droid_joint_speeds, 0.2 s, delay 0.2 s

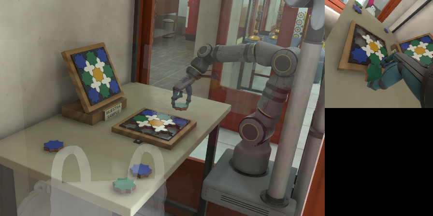R joints 14 -20 -2 125 37 66 -82, 353 20 63, 0 -1 -100, 60 80 0, 30, tips 13 9 105, 13 66 105, 6 38 53. Torso joints 337. Base. Camera -100 1164 533, 39 -84 -37, -89 -45 8

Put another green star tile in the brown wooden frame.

[-0.31, -0.07, 0.41, 0.09, 0.09, -0.21, 0.24, 0.81, 0.000, 0.000, 0.000, 0.000, 0.000, 0.000, 0.000, 0.000, 0.000, 0.000, 0.000, 0.000, 0.00]
